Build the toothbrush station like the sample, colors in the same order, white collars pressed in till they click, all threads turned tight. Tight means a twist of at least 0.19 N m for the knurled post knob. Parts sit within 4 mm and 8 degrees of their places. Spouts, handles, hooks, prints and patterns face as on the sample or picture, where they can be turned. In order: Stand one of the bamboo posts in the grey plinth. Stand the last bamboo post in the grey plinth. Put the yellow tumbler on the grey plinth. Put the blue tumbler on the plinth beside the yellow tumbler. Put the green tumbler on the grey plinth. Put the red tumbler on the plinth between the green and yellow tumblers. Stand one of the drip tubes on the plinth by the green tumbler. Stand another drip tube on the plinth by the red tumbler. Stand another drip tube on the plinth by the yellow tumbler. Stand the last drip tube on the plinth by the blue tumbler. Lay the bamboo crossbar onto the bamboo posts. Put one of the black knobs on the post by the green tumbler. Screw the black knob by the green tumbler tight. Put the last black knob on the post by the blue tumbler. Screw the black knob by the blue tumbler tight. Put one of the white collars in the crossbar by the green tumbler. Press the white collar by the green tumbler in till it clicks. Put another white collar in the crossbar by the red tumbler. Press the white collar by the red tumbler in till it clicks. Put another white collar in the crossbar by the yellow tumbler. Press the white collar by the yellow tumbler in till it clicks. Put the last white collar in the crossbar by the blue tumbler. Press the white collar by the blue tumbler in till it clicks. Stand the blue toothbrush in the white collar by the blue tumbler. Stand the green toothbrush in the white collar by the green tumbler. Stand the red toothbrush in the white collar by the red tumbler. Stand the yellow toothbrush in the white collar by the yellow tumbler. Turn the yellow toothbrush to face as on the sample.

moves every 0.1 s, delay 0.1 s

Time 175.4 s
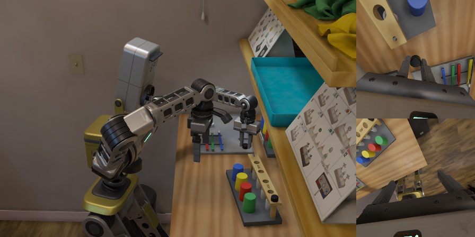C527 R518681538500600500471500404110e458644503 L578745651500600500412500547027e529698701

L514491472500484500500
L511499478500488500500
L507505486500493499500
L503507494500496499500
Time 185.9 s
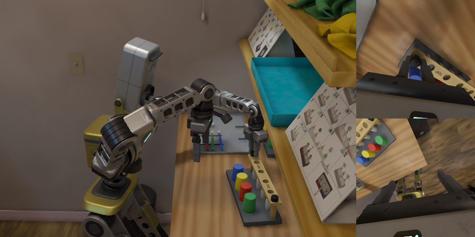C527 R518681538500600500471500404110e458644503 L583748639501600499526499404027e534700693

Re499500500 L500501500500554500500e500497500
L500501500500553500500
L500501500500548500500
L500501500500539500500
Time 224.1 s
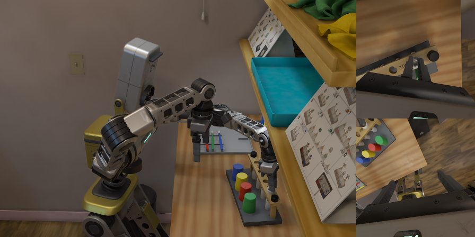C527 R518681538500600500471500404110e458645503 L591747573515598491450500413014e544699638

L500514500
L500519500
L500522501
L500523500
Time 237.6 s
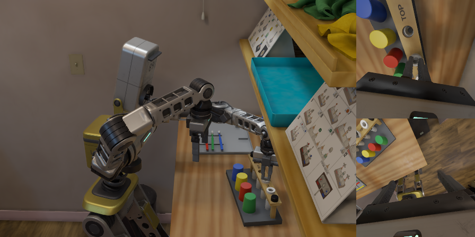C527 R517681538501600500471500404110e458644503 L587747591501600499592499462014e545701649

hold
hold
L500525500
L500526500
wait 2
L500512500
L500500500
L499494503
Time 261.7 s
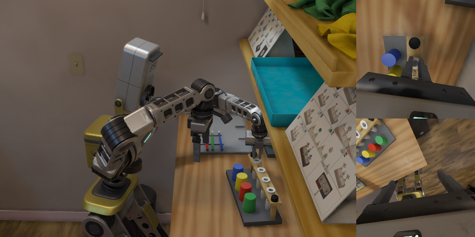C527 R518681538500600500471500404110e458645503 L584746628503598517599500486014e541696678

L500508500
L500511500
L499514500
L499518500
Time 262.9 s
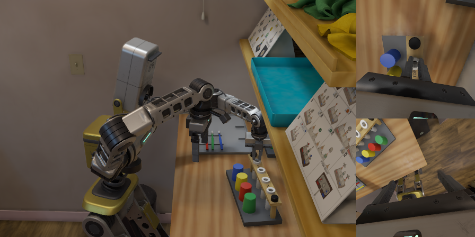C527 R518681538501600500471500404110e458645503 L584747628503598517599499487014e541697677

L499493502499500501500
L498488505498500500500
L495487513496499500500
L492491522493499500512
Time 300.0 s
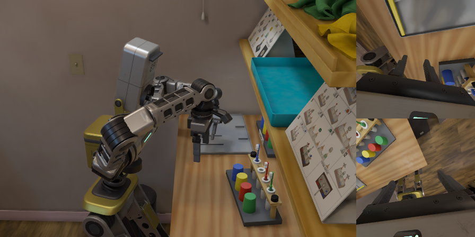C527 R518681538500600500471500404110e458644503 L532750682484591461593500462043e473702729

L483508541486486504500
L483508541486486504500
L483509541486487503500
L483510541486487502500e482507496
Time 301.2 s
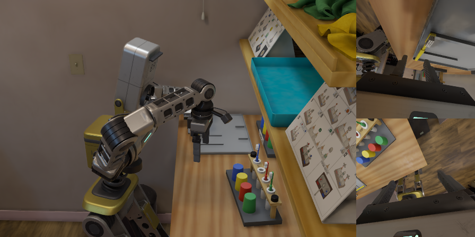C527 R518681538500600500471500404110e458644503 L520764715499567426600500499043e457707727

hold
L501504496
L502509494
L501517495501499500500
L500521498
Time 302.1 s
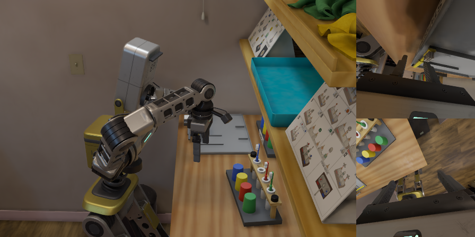C527 R518681538500600500471500404110e458644503 L520772713499568427600501499022e459709727

hold
hold
hold
hold
L500501500
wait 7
L500501500500500500529
hold
hold
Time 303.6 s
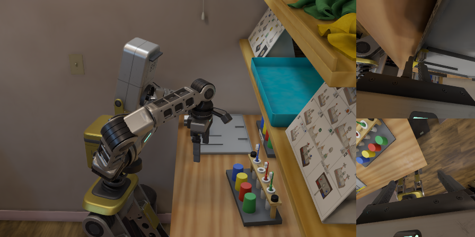C527 R518681538500600500471500404110e458644503 L520772713499568427600501499036e459709727

hold
L500498500
L500492500
L499485500
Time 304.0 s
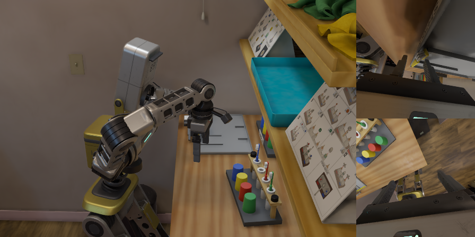C527 R518681538500600500471500404110e458644503 L520772713499568427600501499043e459708727

L499479500e494499499
L500477499
L500482500
L500491500
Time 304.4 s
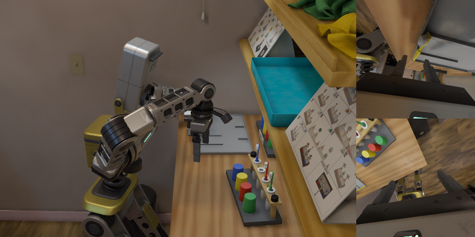C527 R518681538500600500471500404110e458644503 L520763713499568427600501499043e456707727

L500497500
L500499500
hold
hold
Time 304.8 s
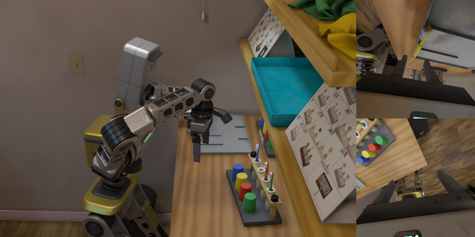C527 R518681538500600500471500404110e458644503 L520762713499568427600501499043e456707727

L501502500500500502474
L502503500500500505500
L503504500501500510500
L504505500501500514500
L505506499501500516500
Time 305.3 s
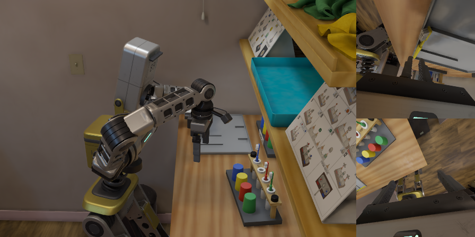C527 R518681538500600500471500404110e458644503 L521763713492568427599511499017e463705728

L505507499501500516500
L504506500501500515500
L504505500501500514500
L503504500501500511500
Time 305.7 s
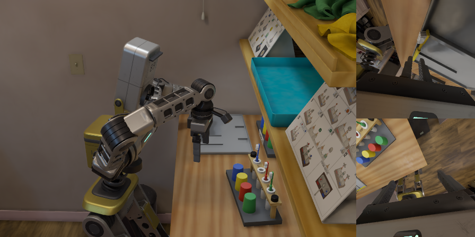C527 R518681538500600500471500404110e458644503 L523766713476566429594534500017e474703728

L502503500501500507500
hold
L500500500500500501500
hold
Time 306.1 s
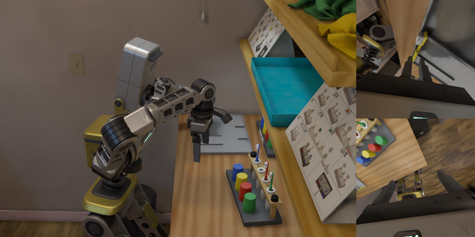C527 R518681538500600500471500404110e458644503 L524767713470565430591542500017e478703728

hold
hold
L497505500
L494510500
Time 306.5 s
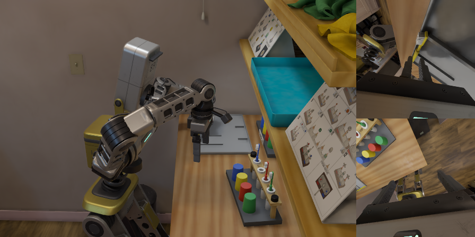C527 R518681538500600500471500404110e458644503 L523767713470565430591542500017e478703728

L494511500
L496509501500500500489
L498505501
L499503500
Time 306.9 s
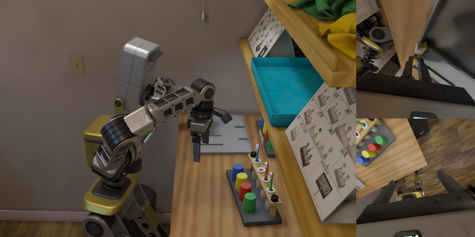C527 R518681538500600500471500404110e458644503 L522771713470564429591542500008e478703728

hold
hold
L499502500500500500497
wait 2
L500498499501501500500
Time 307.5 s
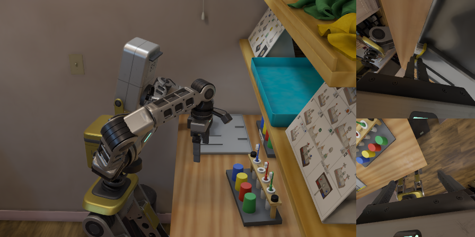C527 R518681538500600500471500404110e458644503 L522771713470564429591542500008e478703728

L501493497502502500500
L503484492504504499500
L506479486506507499500e491500500
L510477480509511498500e496502500
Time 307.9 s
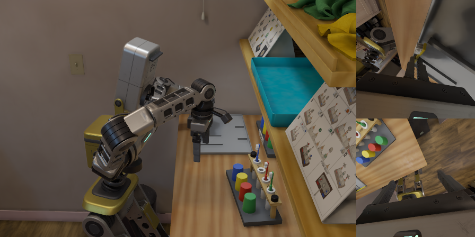C527 R518681538500600500471500404110e458644503 L522766711468567433591541498008e476703728

L514478475511513497500
L516479473511515496500
L516480472511515496500
L516481472512515495500
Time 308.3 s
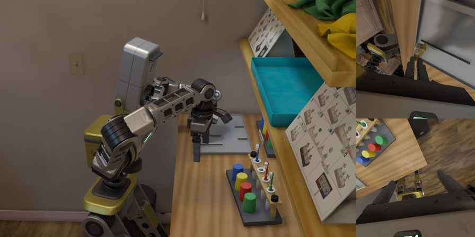C527 R518681538500600500471500404110e458644503 L528757700460578452592537485008e479702728

L517482472512515494500
L517482472511515494500
L517483472510516494500
L518483472510516493500
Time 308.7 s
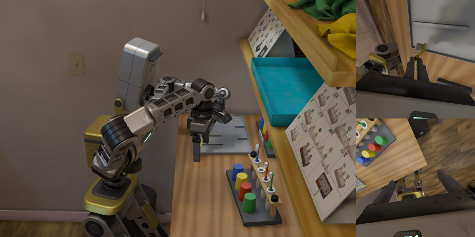C527 R518681538500600500471500404110e458644503 L534749688460588475590533471008e490701726

L519483471510515492500
L519483471509515492500
L519483472509515492500
L519483472509515491500
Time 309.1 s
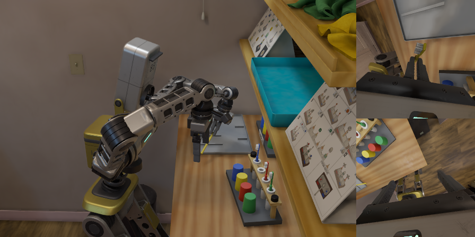C527 R518681538500600500471500404110e458644503 L543741674469595499584527453008e505699720

L519483471509515491500
L520482470508515490500e532485479
L520482470507515490500e530486478
L520481471507516489500e528485476
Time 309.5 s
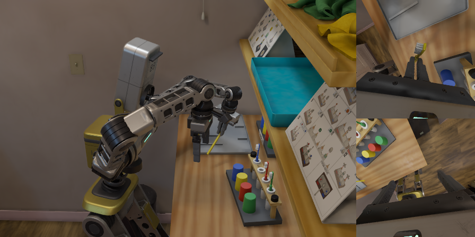C527 R518681538500600500471500404110e458644503 L550734663483598514577522440008e519693711

L520481470507516489500e524479476
L521481470506515489500e520472474
L522482469505515489500e516470474
L522483470505515488500e513472474
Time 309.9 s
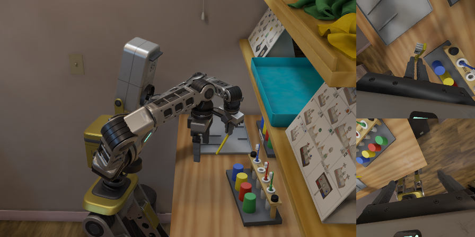C527 R518681538500600500471500404110e458644503 L558726649504597525564517425008e527683699

L522484470505515488500e509472476
L522486469504515488500e508477476
L522486468503516487500
L523487468502516487500
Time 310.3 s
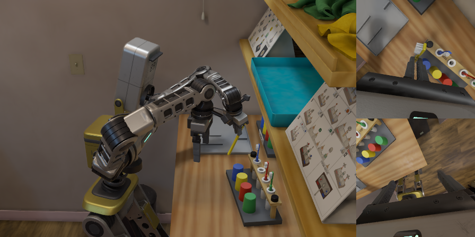C527 R518681538500600500471500404110e458645503 L567720636527592527548511413008e531673689

L523488468502515487500
L523489468502515487500
L522490468501515487500
L521494468500515488500
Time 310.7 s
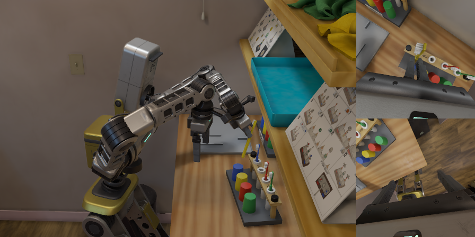C527 R518681538500600500471500404110e458644503 L576715622550584521529506405008e534671680

L519498470500514488500
L516504476500511490500
L511510483500508493500
L506510490499505496500
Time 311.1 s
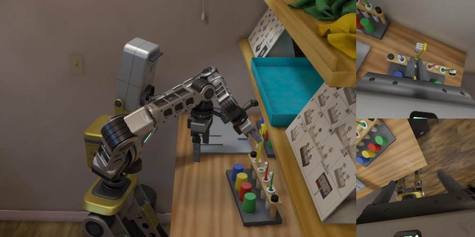C527 R518681538500600500471500404110e458644503 L583715610565575510512503401008e536672675

L503506496
L501503499
L500501500500500500500
hold
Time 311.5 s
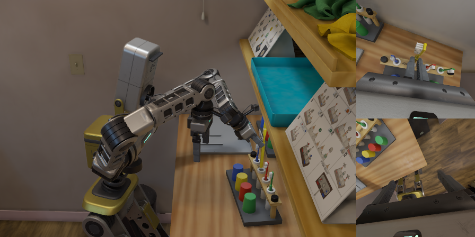C527 R518681538500600500471500404110e458644503 L584717608567574507509501400008e537673675

L500500501
hold
hold
L501504499
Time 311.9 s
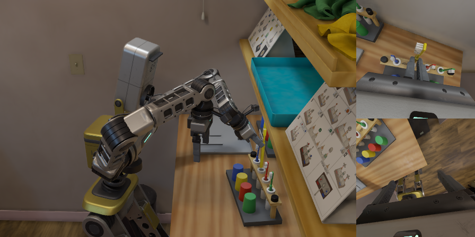C527 R518681538500600500471500404110e458645503 L584717608567574507509502400008e537673675

L501508499500500501500
L501510499
L500509500
L500506500
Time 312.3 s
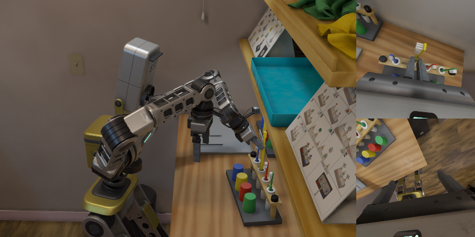C527 R518681538500600500471500404110e458645503 L585721608566575507509502400008e537674675

L500503500
hold
hold
hold
L500507500
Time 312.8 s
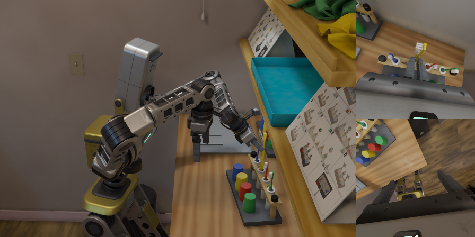C527 R518681538500600500471500404110e458645503 L585722608566574507509502400008e537675675

L500516500
L500527501
L500535501
L499538501
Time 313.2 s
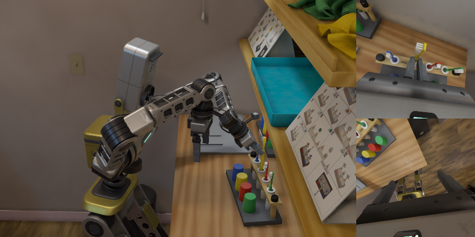C527 R518681538500600500471500404110e458645503 L585730608566575507509502400008e539679675

L499536500
L499528500
L500520500
L500510500
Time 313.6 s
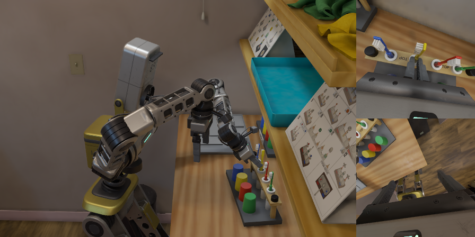C527 R518681538500600500471500404110e458644503 L584744608566574507509502400008e541685674

L500504500
hold
hold
L500501500500500500515
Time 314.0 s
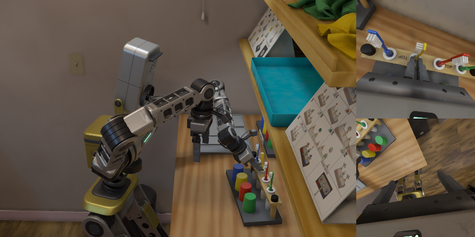C527 R518681538500600500471500404110e458644503 L584745608567574507509502400008e541686673

L500500500500500501534
L500500500500501503500
L501499500499500506500
L502500501498500510500
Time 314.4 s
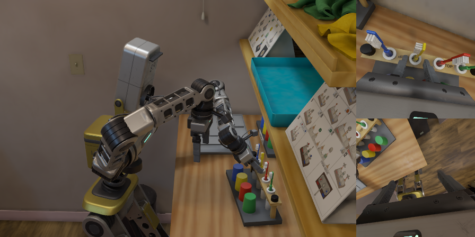C527 R518681538500600500471500404110e458645503 L584745608563577507508502400042e541685674

L502500501498500515500
L502500500497500518500
L502500499497500519500
L502500500497500520500
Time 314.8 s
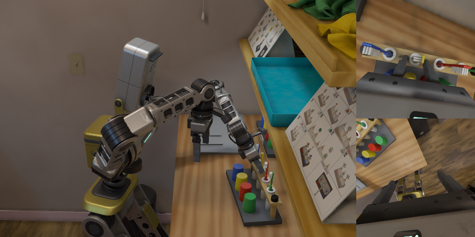C527 R518681538500600500471500404110e458645503 L585745608539592504508501400042e541686674

L501499500497500520500
L501499500497500520500
L501499500497500519500
L501499500497500516500
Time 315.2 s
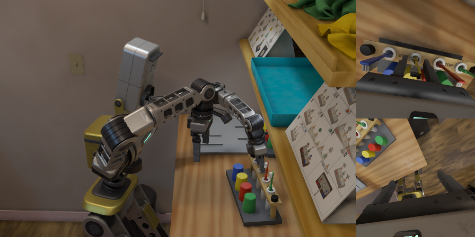C527 R518681538500600500471500404110e458644503 L586745608514599501508500400042e542688670

L501499500498500512500
L501499500499500508500
L500499500500498505500
L500500500500493503500
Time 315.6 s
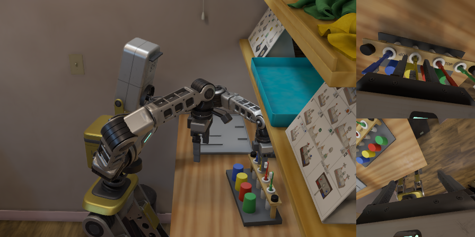C527 R518681538500600500471500404110e458644503 L586744608501600500509500400042e543689667

L500500500500485501500
L501500501500470500500
L500500501500457499500
L500500500500449499500
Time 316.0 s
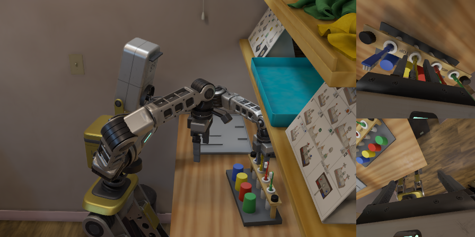C527 R518681538500600500471500404110e458645503 L586745608500600500548500412042e543689666

L500500500500446500500e499494500
L500500500500446500500
L500500500500448500500
L500500500500456500500
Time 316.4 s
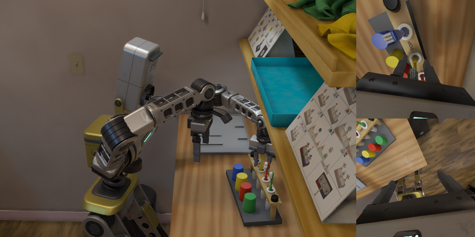C527 R518681538500600500471500404110e458644503 L586745608500600500596500471042e543687666

L500500500500465500500
L500500500500477500500
L500500500500487500466
hold
